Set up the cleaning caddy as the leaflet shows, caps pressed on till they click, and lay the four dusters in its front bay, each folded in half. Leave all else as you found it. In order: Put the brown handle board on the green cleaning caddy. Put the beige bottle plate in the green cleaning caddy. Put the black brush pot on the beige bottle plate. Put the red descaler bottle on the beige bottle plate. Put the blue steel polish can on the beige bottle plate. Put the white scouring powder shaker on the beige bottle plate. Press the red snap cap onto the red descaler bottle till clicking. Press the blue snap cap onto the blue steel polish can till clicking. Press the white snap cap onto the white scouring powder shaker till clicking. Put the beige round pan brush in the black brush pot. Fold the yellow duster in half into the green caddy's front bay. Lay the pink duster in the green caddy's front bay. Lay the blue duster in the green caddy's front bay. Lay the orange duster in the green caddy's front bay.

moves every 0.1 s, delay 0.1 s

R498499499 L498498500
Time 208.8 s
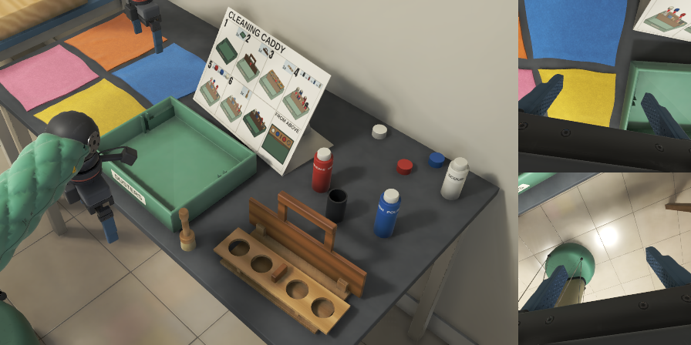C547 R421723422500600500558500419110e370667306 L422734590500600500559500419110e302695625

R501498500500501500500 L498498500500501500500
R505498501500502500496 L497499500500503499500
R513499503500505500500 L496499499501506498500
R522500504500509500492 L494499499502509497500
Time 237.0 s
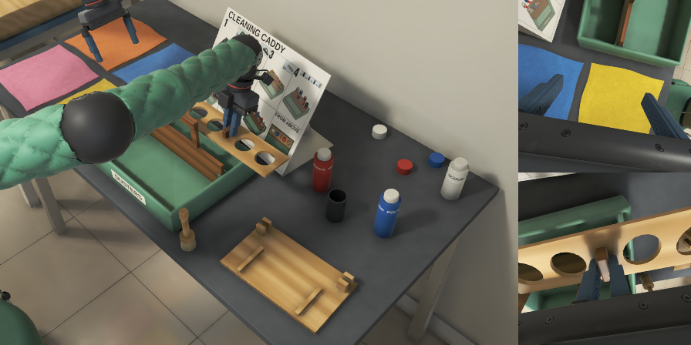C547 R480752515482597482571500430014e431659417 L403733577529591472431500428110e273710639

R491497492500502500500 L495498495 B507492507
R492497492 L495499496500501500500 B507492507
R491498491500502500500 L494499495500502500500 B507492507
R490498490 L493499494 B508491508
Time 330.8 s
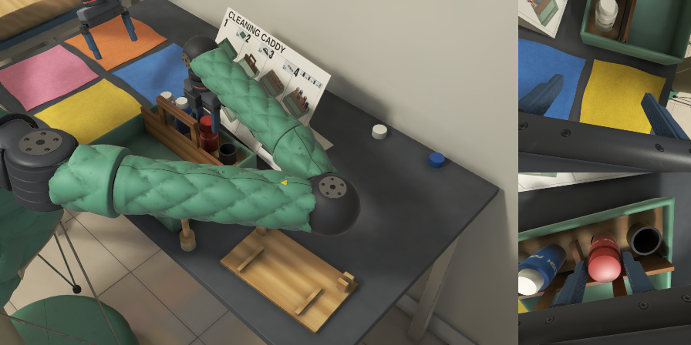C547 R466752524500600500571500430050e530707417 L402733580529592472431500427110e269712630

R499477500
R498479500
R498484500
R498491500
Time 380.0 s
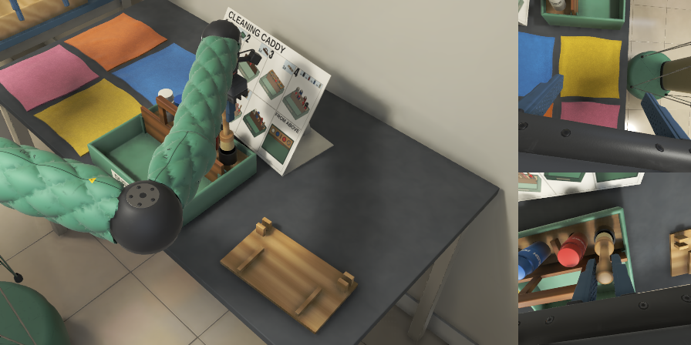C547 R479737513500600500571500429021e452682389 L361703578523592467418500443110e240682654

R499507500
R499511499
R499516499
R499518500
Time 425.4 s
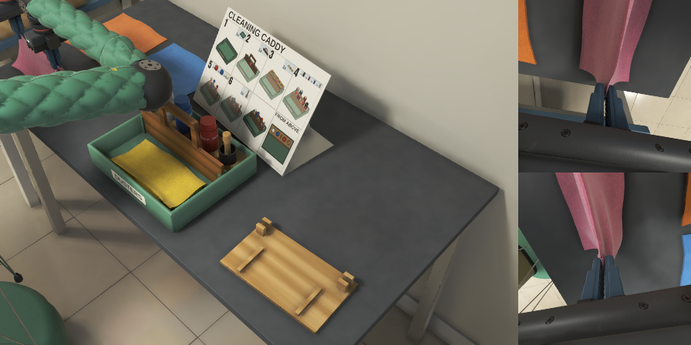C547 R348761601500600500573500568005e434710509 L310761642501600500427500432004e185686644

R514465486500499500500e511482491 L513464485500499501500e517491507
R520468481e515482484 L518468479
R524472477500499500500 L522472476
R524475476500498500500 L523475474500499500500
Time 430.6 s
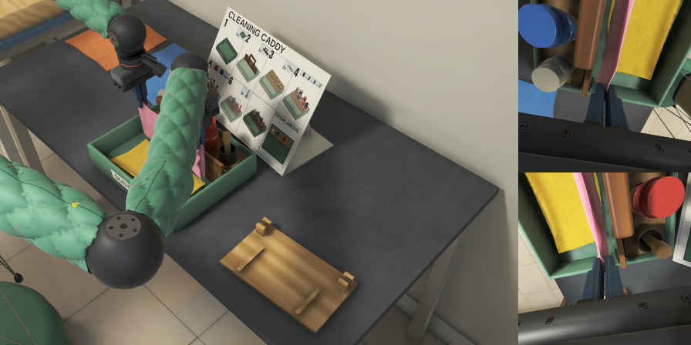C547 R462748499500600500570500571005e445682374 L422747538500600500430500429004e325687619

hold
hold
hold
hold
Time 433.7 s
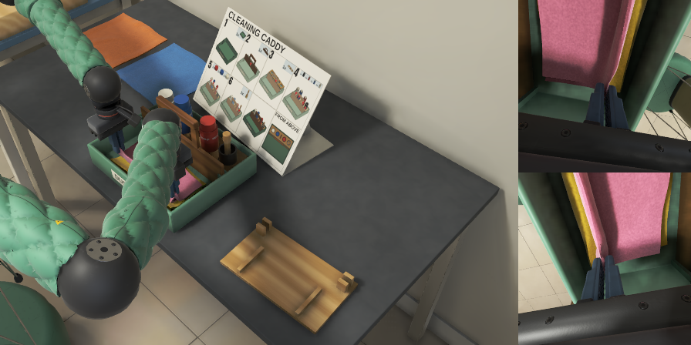C547 R445774482500600500570500571005e437682362 L405774521500600500430500429004e324704617

R494507495 L494507495
R496504497 L496504497
hold
hold
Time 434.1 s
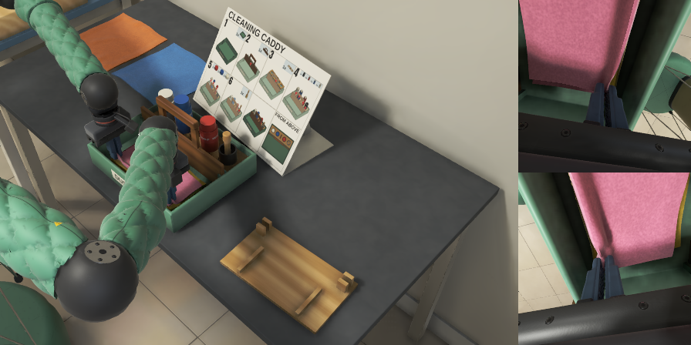C547 R443777481500600500570500571005e437682361 L404777520500600500430500429004e324705616

L498499500
hold
hold
hold
R499499500500500500516 L499498500500500501516
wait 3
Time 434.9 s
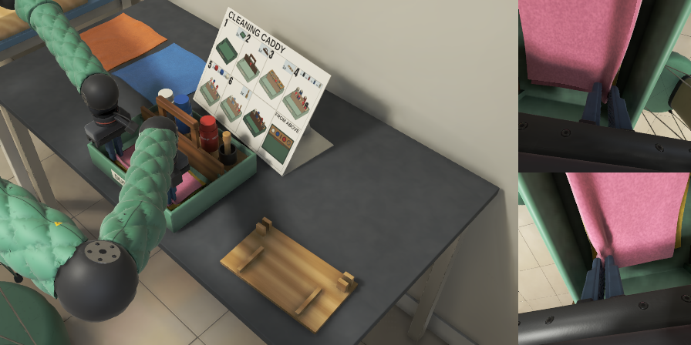C547 R444777481500600500570500571005e437682361 L404777520499600500429500429020e324705616

hold
hold
hold
hold
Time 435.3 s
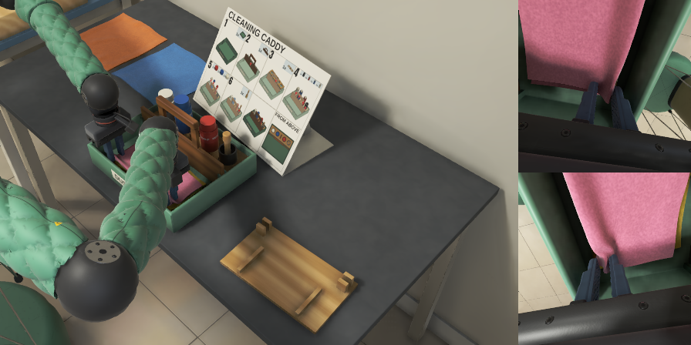C547 R444777481500600500570500571021e437682361 L404777520499600500430500429020e324705616

R499497499 L499497500
R499494500 L499495500
R498489500 L498490500
R498484500 L498484500
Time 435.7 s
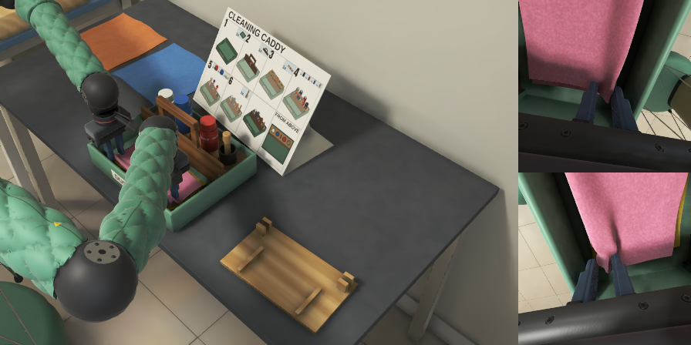C547 R444776481500600500570500571021e437682361 L404776520499600500430500429020e324705616

R499477500 L499477500
R499471500 L499471500e504485501
R498468500 L498468500
R498467500 L499466500
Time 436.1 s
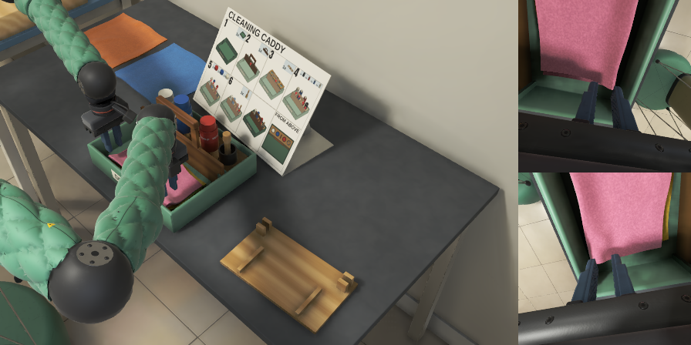C547 R443765481500600500570500571021e435679358 L404765520500600500430500429020e325698618

R499469500 L499470499
R499473500 L499474500
R499480500 L499481500
R499487500 L499487500
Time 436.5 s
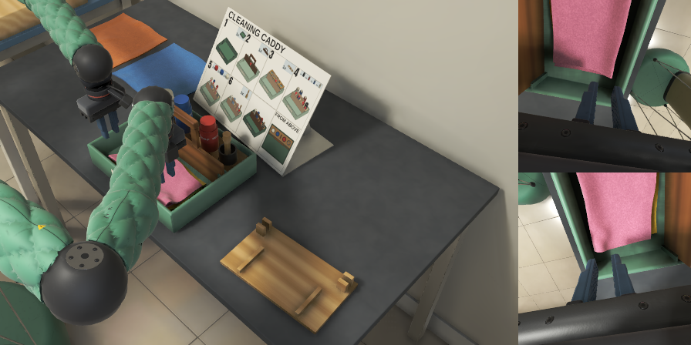C547 R444754481500600500570500571021e434677357 L404754520500600500430500429020e325693618

R499492500 L498492500
hold
R498498500
hold
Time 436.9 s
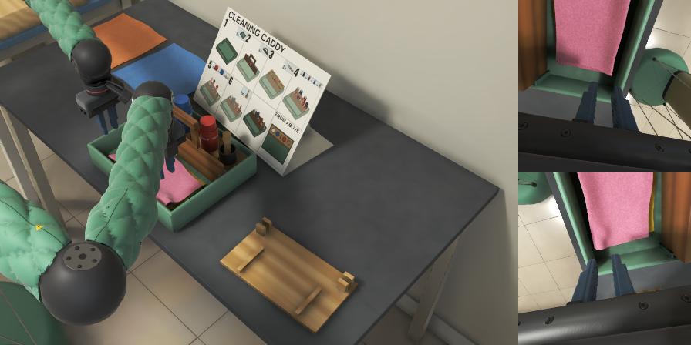C547 R443753481500600500570500571021e434677357 L404753520499600500430500429020e325693618

hold
R499496500 L499497500
R499491500e503494504 L499491500e502493498
R499483500e503485504 L499483500e502484498
R498475500e503478504 L498475500e502477498
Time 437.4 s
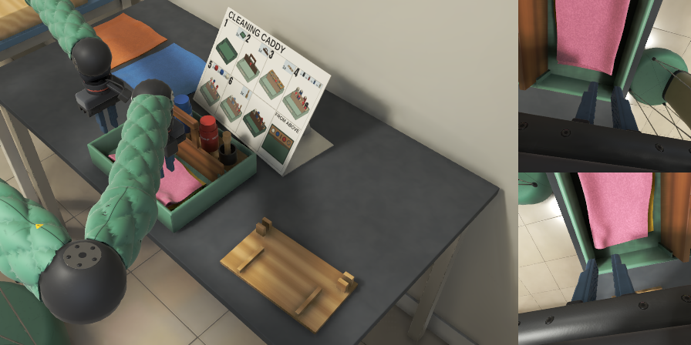C547 R444751481500600500570500571021e434676357 L404751520499600500430500429020e326692618

R498470500e502477503 L498471499e502477498
R498468500e502477503 L498468499e502476498
R499471500e502478503 L499471500e502477498
R499474500e503478504 L499474500e502477498
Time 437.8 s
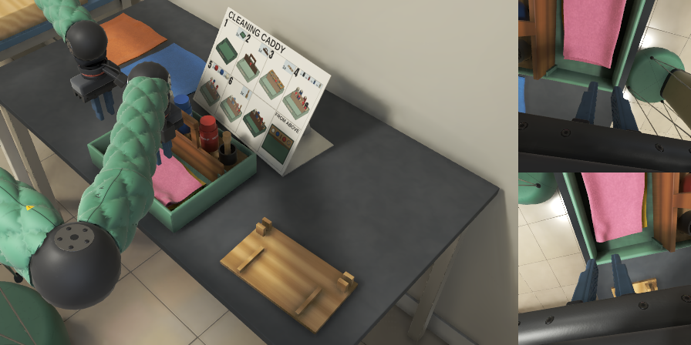C547 R443739481500600500570500571021e434666356 L404739520500600500430500429020e326681618

R499476500e503478504 L499476500e502478498
R498476500e503479504 L498477500e502480498
R498479500e503480504 L498480500e502482498
R498487500e503485504 L498486500e502487497
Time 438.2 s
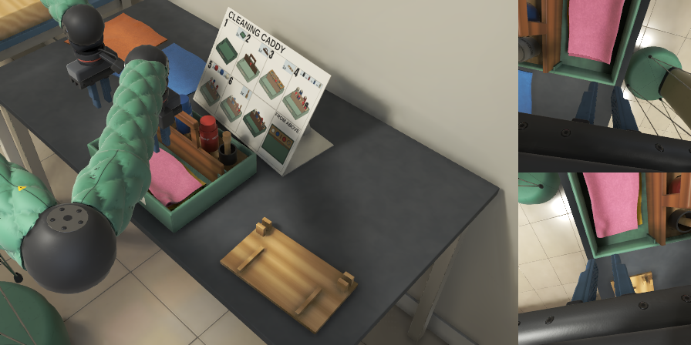C547 R443729481500600500570500571021e434654357 L404729520499600500430500429020e325669619

R499494500
hold
hold
hold
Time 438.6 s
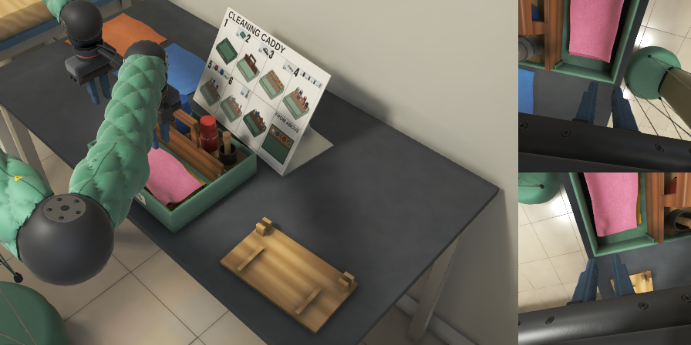C547 R444728481500600500570500571021e434652357 L404728520499600500430500429020e325667618

hold
R497498505 L497498505
R496498512500500500504 L496499512500500499504
R494499524 L495500524
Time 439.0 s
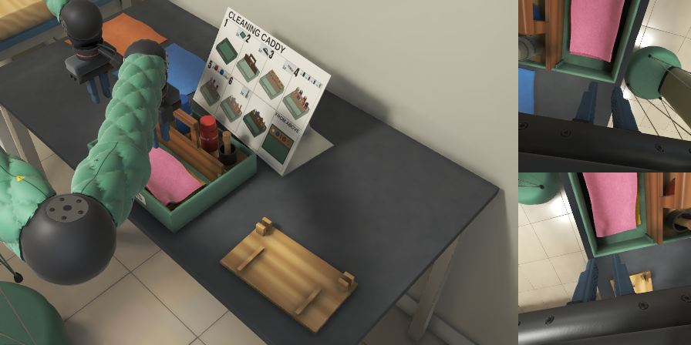C547 R443728482500600500570500571021e435652357 L403728521499600500430500429020e325667619

R493500535500500500508 L493500535500500500509
R491500546 L492500545
R490500551500500499505 L490500551500500500505
R489500553 L489501553e467498523
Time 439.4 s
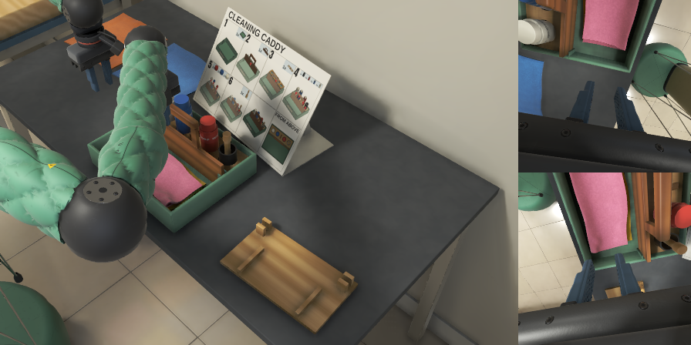C547 R441729500500600500570500571035e445660375 L401729539500600500430500429034e312667629

R489500551500500500505e523516555 L489500551500500499505e467497521
R490500552e521515558 L490500551e467497520
R490500551500500499505e518515558 L490500551500500500505
R490500552e515517560 L490501552
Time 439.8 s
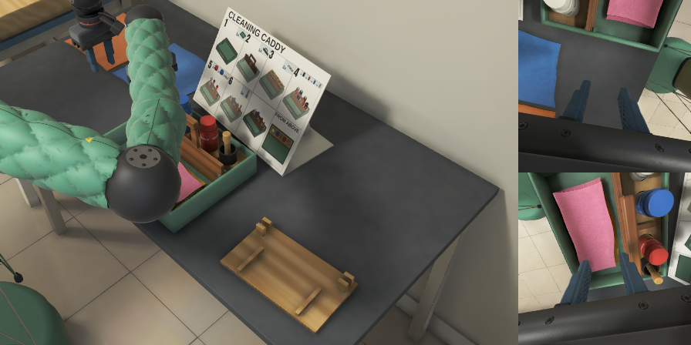C547 R437730521500600499571501571045e454666397 L397729560500600500430500429044e298665638

R490500553501500500503e512515559 L490501553500500500504
R491502554501500500500e510513558 L491502553
R493503552 L492503552
R496505551 L496505551
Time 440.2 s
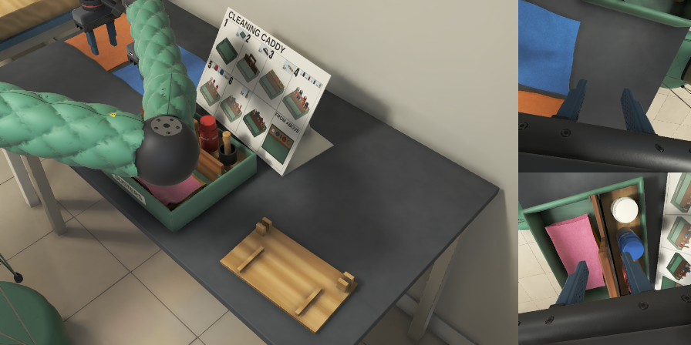C547 R434731543500600499570500571048e458671420 L394731582500600499429500429048e284664644

R500508551 L500508552
R504511551 L504512551
R506513551500500500503 L506513551e492505502
R507514550 L507514550e498505500
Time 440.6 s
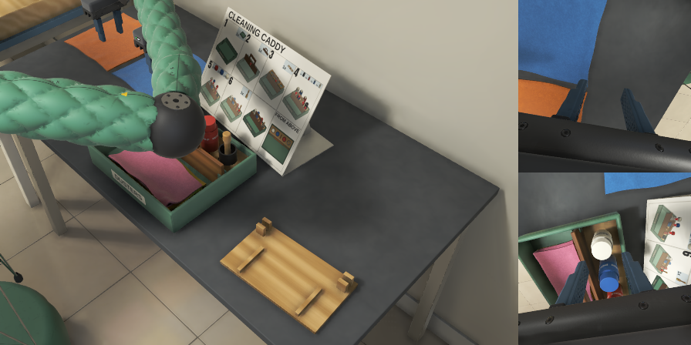C547 R435735562500600499570501571048e458674435 L395735601500600499429500429048e278665646

R507514550 L507513550e500507499
R507513549501500499500 L506514549e502509498
R507514550 L507514550e505510497
R508517547 L507517547e507511496
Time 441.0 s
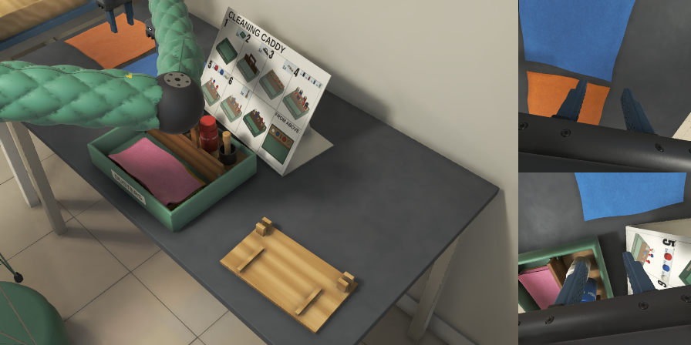C547 R439742585500600499571501571051e455679460 L399742624500600499430500429048e275667647

R509522545 L508523544e512514494
R510531536 L510532536e517518491
R511539527 L511539526
R511542515 L510540515
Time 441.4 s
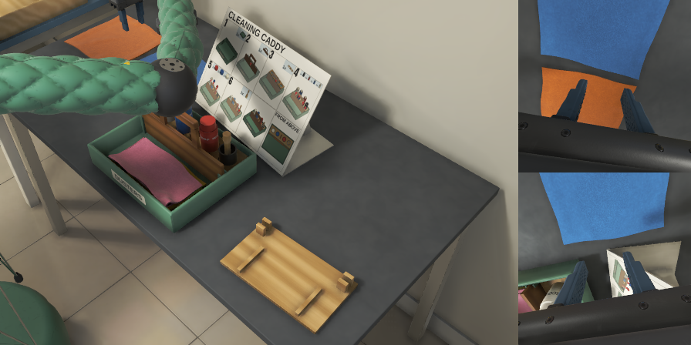C547 R443753600500600499571501571051e452683473 L403753639500600499429499429048e277670646

R509538507 L509537506
R507528502e491513514 L506527502
R503516500 L504516501
R502505500 L501506501
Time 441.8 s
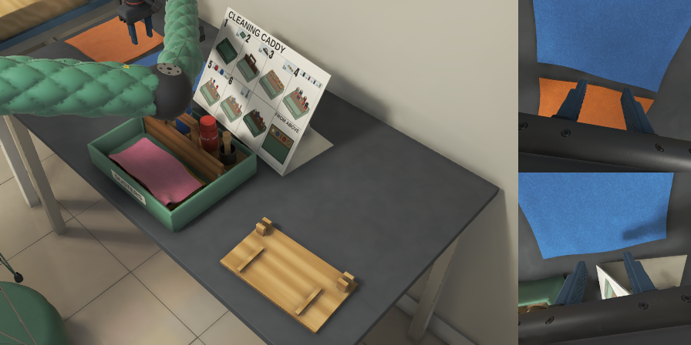C547 R447767604500600499571500571051e448689478 L407767643500600500430500429048e283679642

hold
hold
hold
hold
hold
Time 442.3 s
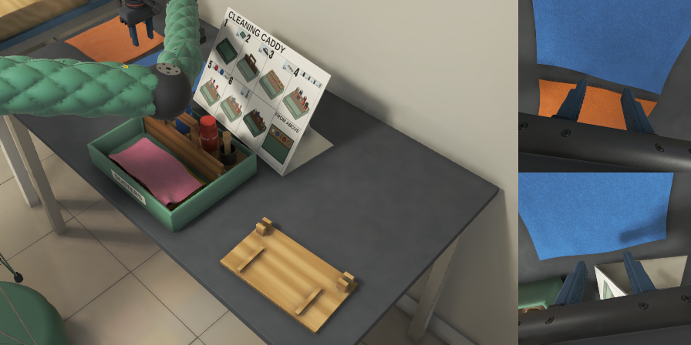C547 R447768604500600500571500571051e448689478 L407768643500600500430500429048e283680642

L500498499
hold
hold
L499499499
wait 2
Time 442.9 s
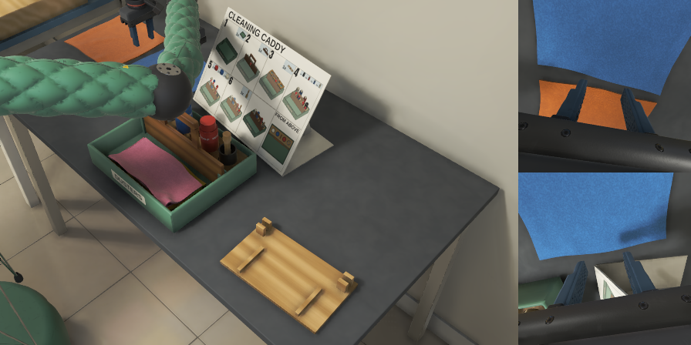C547 R447768604500600500571500571051e448689478 L407768642500600500430500429048e283680642

R497507499500501500500 L499507501500501500500
R496517498500502500500 L499517501500502500500e513511492
R495529497500503500500 L499529501500503500500
R495534496500504500500 L500532501501504500500
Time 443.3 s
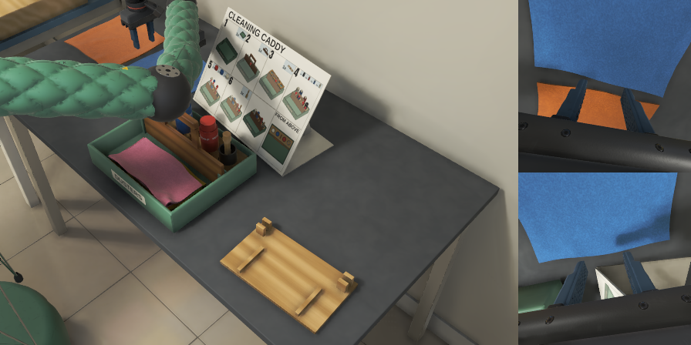C547 R446773603500600500572500570051e446693478 L407773643500600500428500430048e285682640

R495531497 L500530500
R497522499 L500522500
R499513500 L499513501
R499507499 L498507499
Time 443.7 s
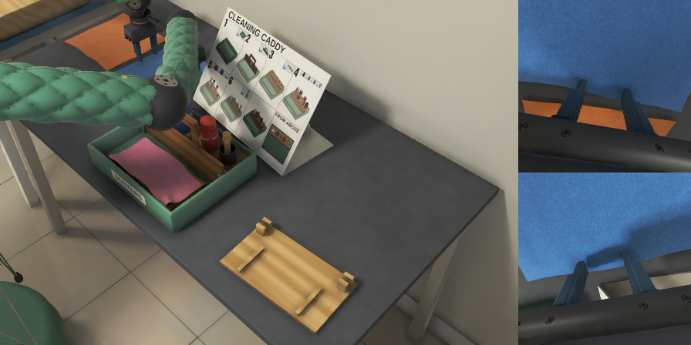C547 R445784603500600499574500567051e444698479 L408784643500600500426500432048e286687638

R498502499501500500497 L498502499
hold
R499501499500500500500
hold
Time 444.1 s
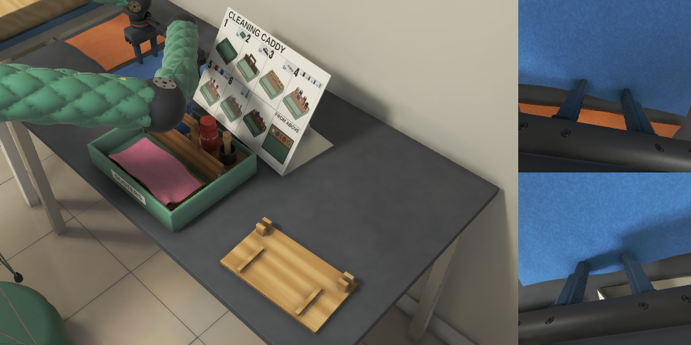C547 R445786602500600500574500567049e444699479 L407786643500600501426501432048e287689638

hold
hold
R499501499500500500490 L498501499499500500490
R499501499500500500490 L498501499499500500490
R499501499500500500490 L498501499500500500490
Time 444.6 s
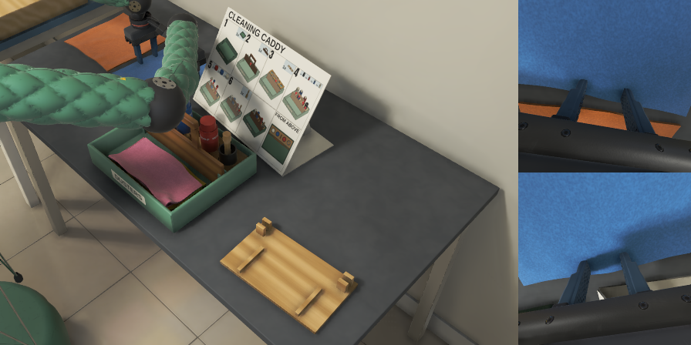C547 R445786602500600500574500567040e444699479 L407786643501600500426500432047e287689638

R499501499500500500490 L499501499500500500490
R499501499500500500490 L499501499500500500490
R498501499499500500490 L499501499500500500490
R498501499499500500490 L498501499500500500490
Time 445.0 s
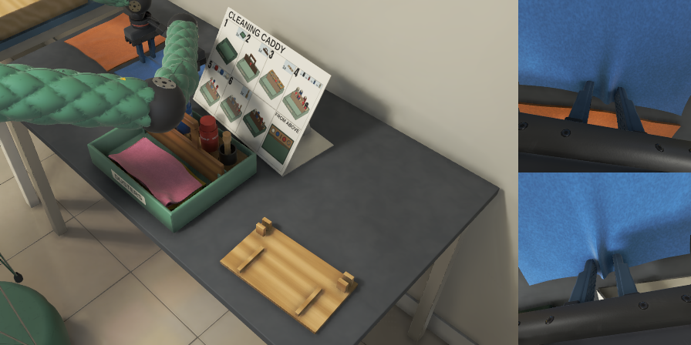C547 R445786603500600500574500568022e444699479 L408786643501600500426500433030e287689638

R498501499500500500490 L498501499500500500490
R499501499500500500492 L498501500500500500490
R499501498500500500493 L499501499500500500490
L499501500500500500494
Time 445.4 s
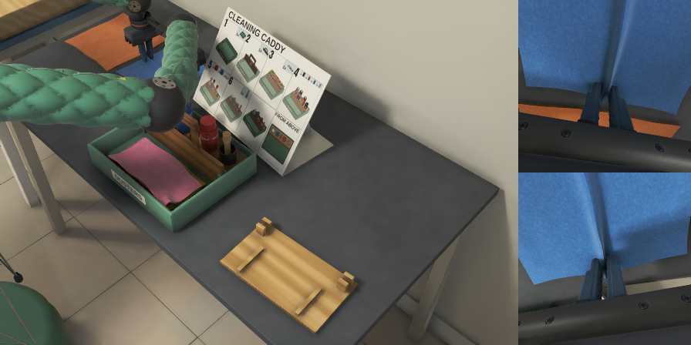C547 R445786602500600500574500568006e444699479 L407786643501600500426500433012e287689638

L499501500500500500494
hold
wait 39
R500499499 L499499500
R500496499 L499496500
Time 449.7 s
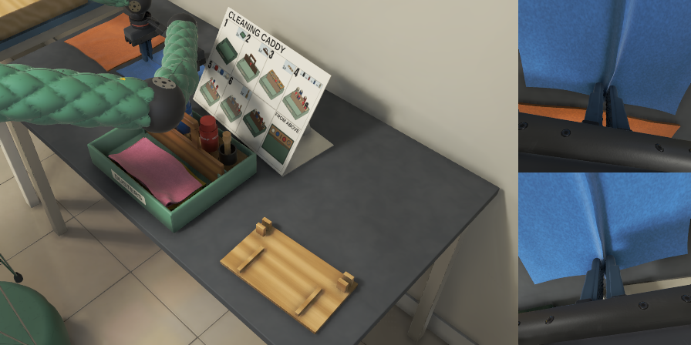C547 R445786602500600500574500568006e444699479 L407786643501600500426500433006e287689638

R499491499500500500490e499496508 L499491500e508497497
R499485499 L498485500501500500490
R499478500 L498478499
R499473499 L498473499500500500500
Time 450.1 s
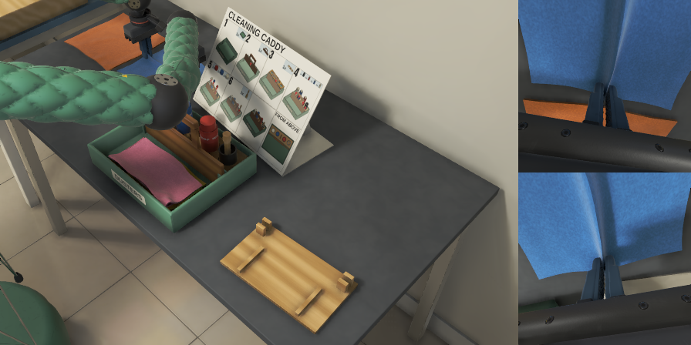C547 R446781602500600500574500568005e445696478 L407781643501600500426501433004e286685639

R498468499 L499467500
R498465499 L498465499
R499461500 L499461499e505485502
R499459500 L498459499e505482503
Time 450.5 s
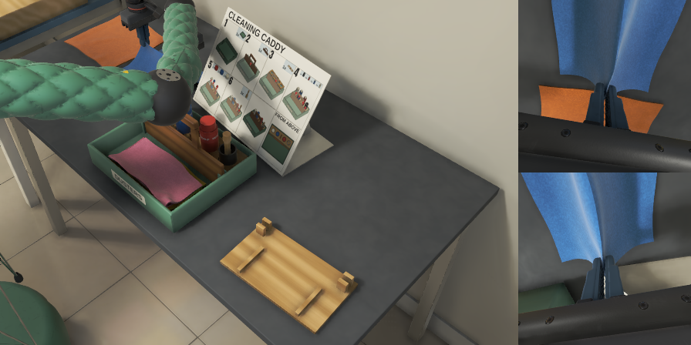C547 R445767602500600500574500568005e448690476 L407767643501600500426501433004e283679642

R496459497 L496458497
R493459494e504484503 L492460493500499501500
R487463488499499500500 L486464487
R482465484 L480467482500498500500
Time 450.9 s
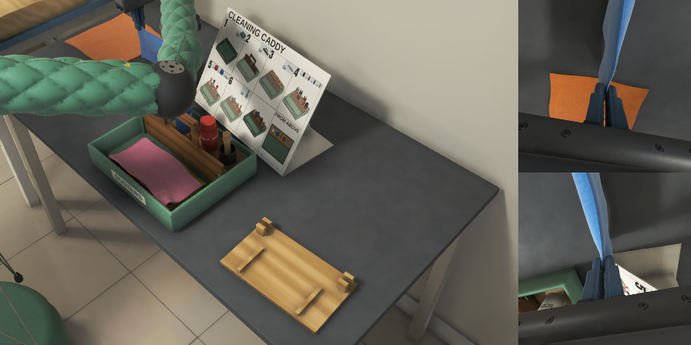C547 R443752600500600500573500568005e451683473 L405751641500600501427501432004e280670645

R478470480500498500500 L476472478499498500500
R477473478500498500500 L476474477499498500500
R476476476499498500500 L475476476e487492505
R475478474499498500500 L474479474500498501500e486491505
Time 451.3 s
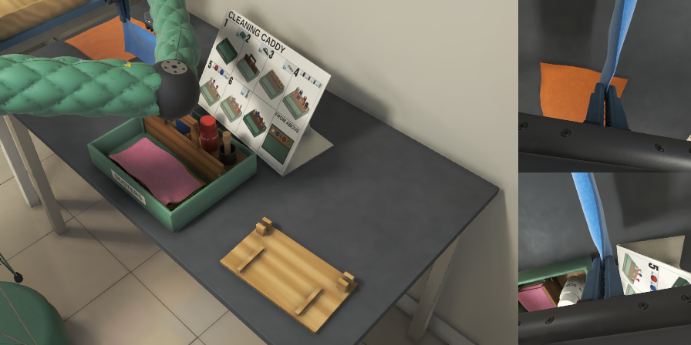C547 R434741591501600500572499570005e454679466 L395741631501600501428501430004e270666649

R475483472e504496486 L474483472
R475487469e504497483 L475487470
R476491469e503499484 L476490468499499500500
R476493467e503501481 L475493467
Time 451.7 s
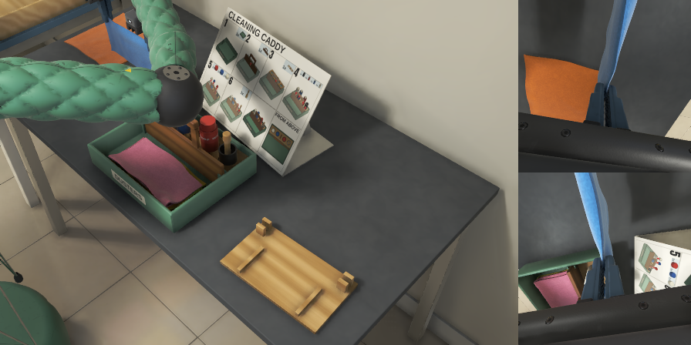C547 R424735579501600500571499570005e456677457 L385735619501600501430501429004e263663651

R475494468e502502483 L475494467
R475494467e502502482 L474495466
R475494467e501502484 L475494467
R475494466e501501483 L475494466
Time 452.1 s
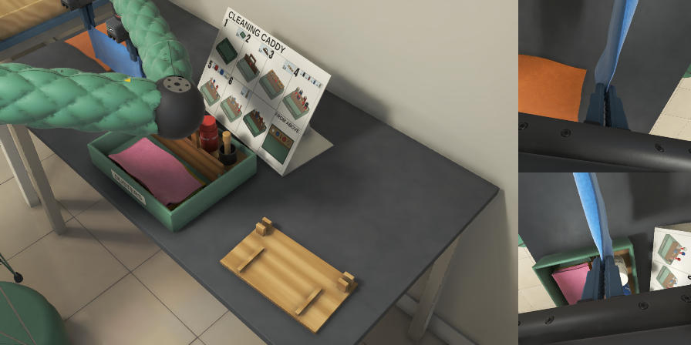C547 R414733566501600500571499570005e457677447 L375733606501600500430501429004e258663652

R476494467e501501483 L475494466
R477495467e501500483 L476495467
R483495464 L482495465
R493495463 L491495463
